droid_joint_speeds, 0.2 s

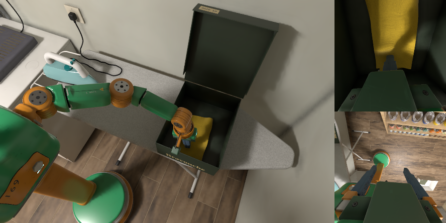R joints 154 23 -128 60 -38 115 -152, 337 -181 1278, 0 0 -100, 0 -100 0, 80. L joints 71 45 -79 49 80 -71 101, 465 339 904, 14 2 -99, 98 13 14, 0. Torso joints 867. Camera 521 52 1722, -21 43 -88, 92 40 -2

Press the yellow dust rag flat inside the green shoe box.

[0.01, 0.01, 0.00, 0.02, 0.01, 0.00, 0.01, 0.00, 0.18, 0.17, 0.05, 0.14, 0.06, -0.33, -0.23, 1.00, 0.000]
